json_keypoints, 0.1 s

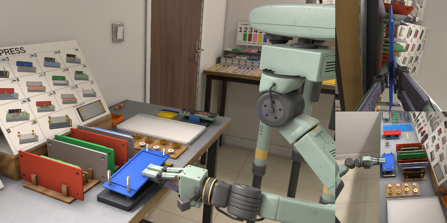R 643 -63 891, 49 -87 1, 9 5 99, 6. Base. Camera 1034 572 1306, -54 -78 -31, -83 56 3
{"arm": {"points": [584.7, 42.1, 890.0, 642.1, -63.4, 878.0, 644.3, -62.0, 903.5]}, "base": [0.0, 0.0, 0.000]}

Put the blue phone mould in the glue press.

{"arm": {"points": [584.7, 42.1, 889.0, 642.2, -63.3, 879.8, 644.2, -62.1, 899.6]}, "base": [0.0, 0.2, 0.000]}
